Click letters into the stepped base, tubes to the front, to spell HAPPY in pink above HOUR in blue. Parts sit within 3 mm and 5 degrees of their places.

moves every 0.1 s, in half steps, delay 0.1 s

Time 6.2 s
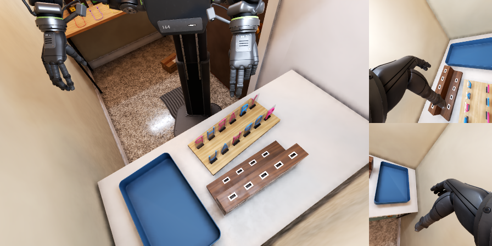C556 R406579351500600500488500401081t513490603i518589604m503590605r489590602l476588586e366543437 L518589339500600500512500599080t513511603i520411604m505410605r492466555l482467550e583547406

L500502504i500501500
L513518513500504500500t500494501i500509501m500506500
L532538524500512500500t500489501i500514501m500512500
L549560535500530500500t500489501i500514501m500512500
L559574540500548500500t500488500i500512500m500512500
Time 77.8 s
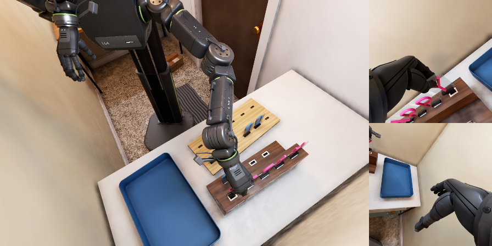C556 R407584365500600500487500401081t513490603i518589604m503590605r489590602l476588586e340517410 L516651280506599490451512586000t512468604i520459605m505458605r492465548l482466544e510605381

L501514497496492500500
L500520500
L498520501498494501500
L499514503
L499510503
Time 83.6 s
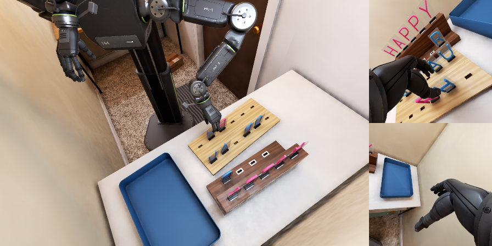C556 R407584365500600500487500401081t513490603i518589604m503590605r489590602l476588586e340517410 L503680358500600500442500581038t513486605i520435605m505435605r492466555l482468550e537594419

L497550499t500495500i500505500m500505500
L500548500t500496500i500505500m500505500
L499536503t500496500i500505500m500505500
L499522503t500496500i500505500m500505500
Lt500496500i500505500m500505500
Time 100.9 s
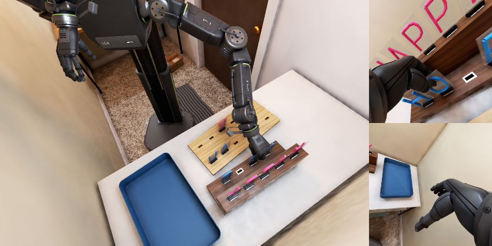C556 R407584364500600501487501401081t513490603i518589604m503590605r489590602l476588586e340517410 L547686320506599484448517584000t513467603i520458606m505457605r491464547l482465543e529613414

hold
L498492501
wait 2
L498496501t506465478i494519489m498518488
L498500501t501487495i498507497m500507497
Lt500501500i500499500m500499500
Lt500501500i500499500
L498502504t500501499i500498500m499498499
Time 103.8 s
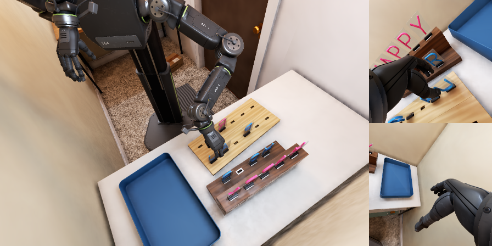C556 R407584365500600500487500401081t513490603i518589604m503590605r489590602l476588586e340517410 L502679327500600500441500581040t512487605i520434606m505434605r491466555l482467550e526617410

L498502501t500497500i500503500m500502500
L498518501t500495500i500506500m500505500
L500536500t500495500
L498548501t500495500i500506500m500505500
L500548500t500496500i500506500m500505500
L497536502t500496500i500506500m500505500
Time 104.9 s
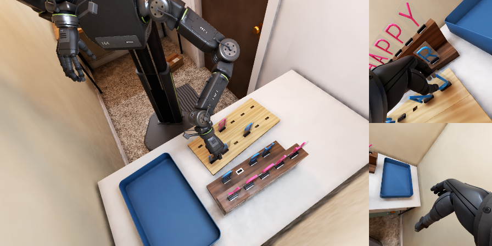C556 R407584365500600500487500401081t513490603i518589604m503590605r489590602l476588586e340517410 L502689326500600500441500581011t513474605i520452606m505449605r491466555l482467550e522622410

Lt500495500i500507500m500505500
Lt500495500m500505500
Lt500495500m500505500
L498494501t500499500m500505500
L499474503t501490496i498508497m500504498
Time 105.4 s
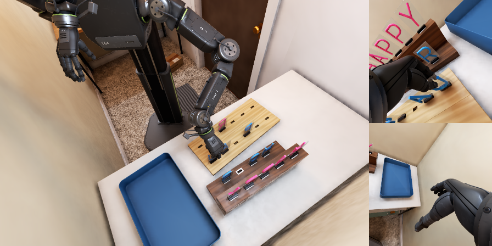C556 R407584365500600500487500401081t513490603i518589604m503590605r489590602l476588586e340517410 L502689326500600500441500581002t513470605i521456606m505455606r491466555l482467550e522622410

L502448499500502500500t504471485i495517492m499511492r500500498l501500498
L514424484497504499500t507457470i492523486m498518486
L533416467496504498500t508456466i491524485m497520485r500500497
L561432461492508495500t509457467i492525484l501500498
L587456465488510493500i491524485m498521485r500500498
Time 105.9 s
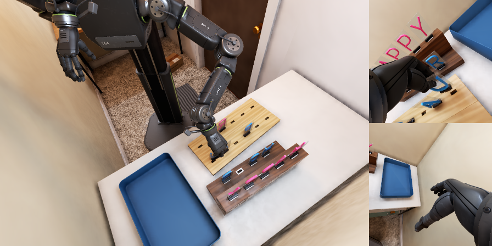C556 R406584365500600500487500401081t513490603i518589604m503590605r489590602l476588586e340517410 L509675321502600498444503583000t511467603i520459605m506456604r491466552l483467547e526616409

L606482472487514491500t510458468i491524485r500500498l500500498
L610498475487514491500r500500498l500500498
L594508466488510493500
L569512456r500500498l500499498
L538510463
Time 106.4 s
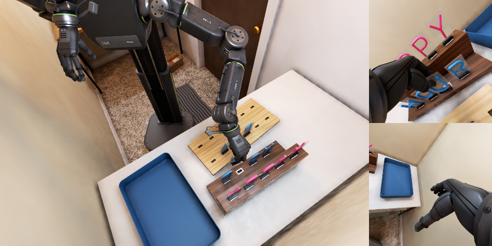C556 R407584365500600500487500401081t513490603i518589604m503590605r489590602l476588586e340517410 L528676314505599490451511586000t511467603i520459605m505456604r492466550l482467545e528612410

hold
L501500494r500499498l500499499
hold
hold
hold
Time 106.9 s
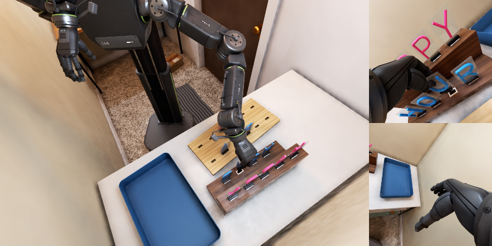C556 R407584365500600500487500401081t513490603i518589604m503590605r489590602l476588586e340517410 L530676311506599490451512586000t511467603i520459605m505456604r492465548l482465543e527613408

L498504501498492501500
L500510500498486504500
L500514500498480504500
L500514500498478504500e485514488
L498514501498484504500
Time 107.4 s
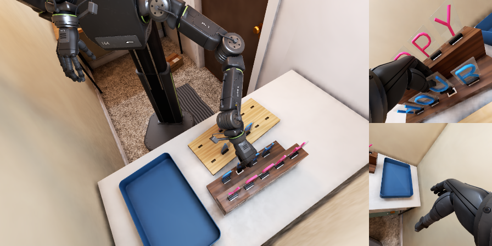C556 R407584364500600501487501401081t513490603i518589604m503590605r489590602l476588586e340517410 L530679311505599489442512581000t511467603i520459605m505456604r492465548l482465543e525616407

L498514501
L498514504
L498512504
L498508504t511458468i491525484r500499499l500499499
L498506501
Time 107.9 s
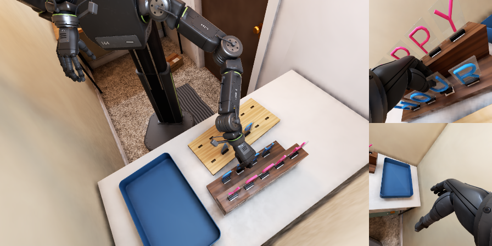C556 R407584365500600500487500401081t513490603i518589604m503590605r489590602l476588586e340517410 L530682311504599488439511579000t511467603i520459605m505456604r492465547l482465543e523617406

L498506501
L498506501
L499504503
hold
hold
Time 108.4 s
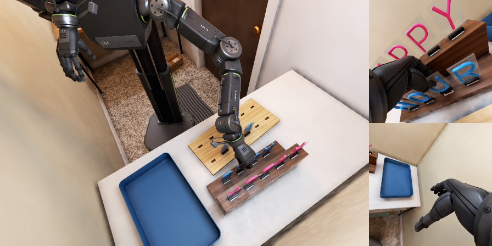C556 R407584365500600500487500401081t513490603i518589604m503590605r489590602l476588586e340517410 L531683311504599488439512579000t512467603i520458605m505456604r492464547l481464542e523618406

hold
L497516502
L497532502
L497540502
L498534504
Lt509458468i491525485r500499500
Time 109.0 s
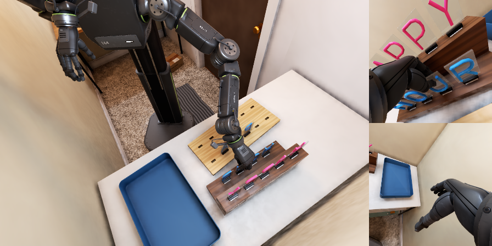C556 R406584366500600500487500401081t513490603i518589604m503590605r489590602l476588586e340517410 L530686311504599487439513579000t511466603i520458605m505455604r492464547l481464542e521620405

hold
L500520500
L501510502
L499500503
L499492503
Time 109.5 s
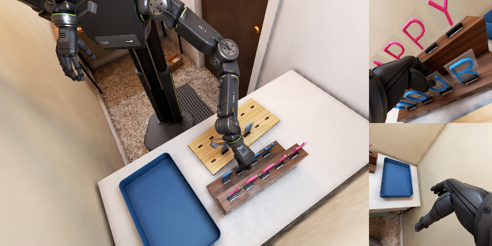C556 R406584365500600500487500401081t513490603i518589604m503590605r489590602l476588586e340517409 L530686311504599488439512579000t511466603i520458606m505455604r492464547l481464542e521620405

L499492503
L499492503
hold
hold
hold
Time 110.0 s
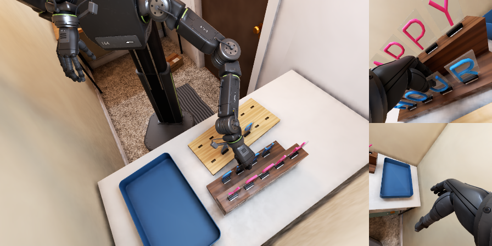C556 R407584364500600501487500401081t513490603i518589604m503590605r489590602l476588586e340517410 L530686311504599489439511579000t511466603i520458606m505455604r492464547l481464542e522620406

hold
L499496503t504475488i495513494m499512494
L499498503t500499500i500499500m500501500
L498500501t500501500m500499500
L497496502t499501499i498498500m498498499
L497472502t499501499i499498500m499498499
L495442508t500501499i499497500m500497499
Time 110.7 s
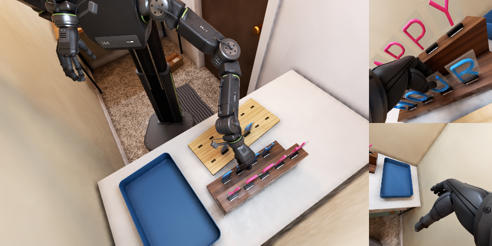C556 R406584365500600500487500401081t513490603i518589604m503590605r489590602l476588586e340517410 L530686311504599488439512579002t511470604i521456606m505453605r492464547l481464542e522619406

L479424535t501508500i499488499m500491500r500501503l500501503
L462422567t501513501i500484500m500486501
L446426597t501517501i500481499m500483501r500502506l500501504e560420556
L441430607t501517501i500482500m500482501r500500503l501502504e557404551
L442442602t501511500m500489500r499500503
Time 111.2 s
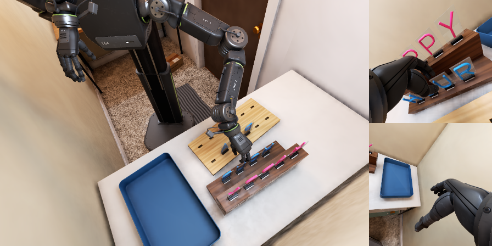C556 R407584365500600501487501401081t513490603i518589604m503590605r489590602l476588586e340517410 L523669323505599488439513579039t512486604i520435605m505434605r492465552l482466547e533605415

L448454586i500494500m500495500r500500502l501501502
L465472556t500502500l500500501
Ll500500502
Lr500500501
L499498506
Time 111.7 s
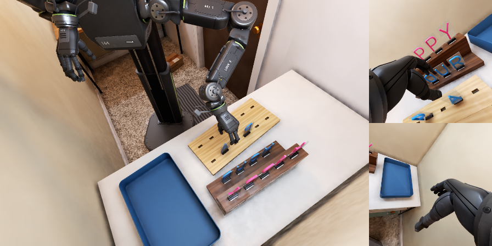C556 R407584365500600501487501401081t513490603i518589604m503590605r489590602l476588586e340517410 L517664334504599488439512579050t512492604i520429605m505429605r492465554l482467550e537594419

hold
Lr500501501
hold
hold
L498498501
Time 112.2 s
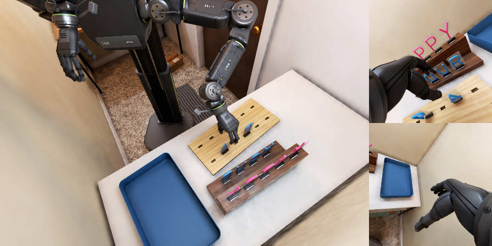C556 R407584365500600500487500401081t513490603i518589604m503590605r489590602l476588586e340517410 L517664335504599488439512579050t512492604i520429605m505429605r492466555l482467550e537594419

hold
hold
hold
hold
hold
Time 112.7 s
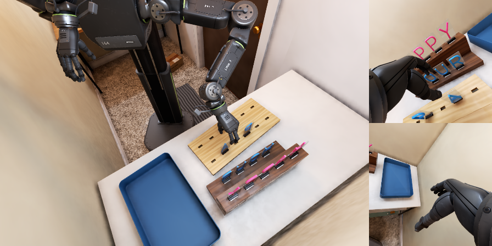C556 R407584365500600500487500401081t513490603i518589604m503590605r489590602l476588586e340517410 L517664335504599488439512579050t512492604i520429605m505429605r492466555l482467550e537594419

done
